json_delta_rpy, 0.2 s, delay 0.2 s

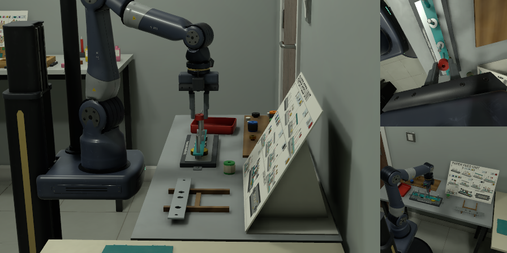R 370 -129 123, 0 0 -100, 100 -1 0, 25. Base. Camera 464 -1880 570, -7 96 -27, 100 6 -2

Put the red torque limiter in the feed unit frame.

{"arm": {"position": {"x": 0.1, "y": -0.2, "z": -2.5}, "grip": 0.00}}
